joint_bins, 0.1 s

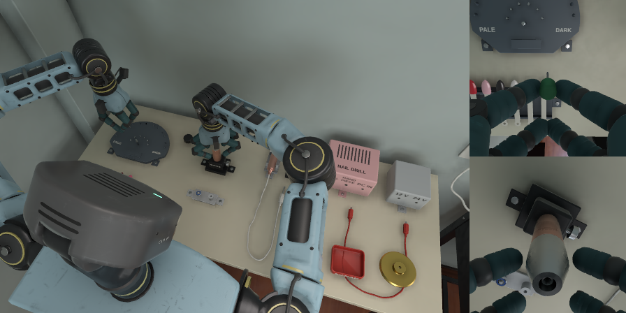R joints 101 3 -105 71 -75 80 -51, 492 42 102, 0 0 -100, 45 -89 0, 32, tips 19 -24 109, 19 24 109, -19 24 109, -19 -24 109. L joints 135 62 -124 108 -69 91 -49, 439 291 215, 0 0 -100, 0 -100 0, 8, tips 18 12 130, 19 -12 131, -19 -6 130, -19 6 130. Torso joints 618. Base. Camera -12 -194 901, 53 19 -83, 31 -95 -2

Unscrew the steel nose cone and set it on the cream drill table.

129 124 126 123 131 127 170 72 128 128 128 128 128 128 128 128 128 128 128 128 128 128 128 128 128 128 128 0 128 128 128 128 128 128 128 128 128 128 128 128 128 128 128 128
